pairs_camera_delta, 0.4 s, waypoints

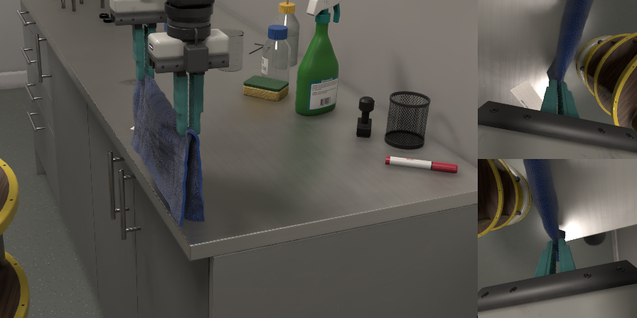R -78 -51 1136, -3 91 42, 93 -13 34, 8. L -172 -159 1356, -3 90 43, -93 13 -34, 5. Camera 1526, 3 -90 -43

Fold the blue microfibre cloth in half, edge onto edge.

R: position x=+58 y=+15 z=+32 rotation rx=+0.1 ry=+0.0 rz=+0.0 grip=-2 | L: position x=+57 y=+15 z=+33 grip=-1
